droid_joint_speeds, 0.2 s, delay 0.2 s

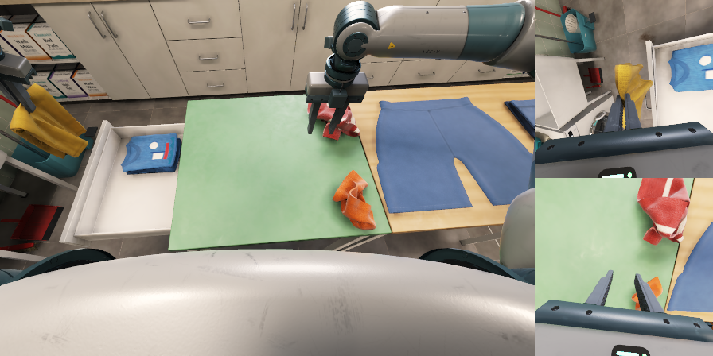R joints 91 39 -95 120 -92 86 -99, 515 -154 998, 0 0 -100, 0 -100 0, 50. L joints 89 70 -92 77 -111 92 12, 585 716 1015, -3 38 -93, 6 -92 -38, 6. Torso joints 763. Base. Head 0 63. Camera 119 2 1468, 45 0 -89, 0 -100 0

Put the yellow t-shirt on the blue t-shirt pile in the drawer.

[0.00, 0.00, 0.00, 0.00, 0.00, 0.00, 0.00, 0.61, -0.14, -0.03, -0.06, 0.05, -0.12, -0.10, 0.17, 0.96, 0.000, 0.000, 0.000, 0.00, 0.00, 0.00]
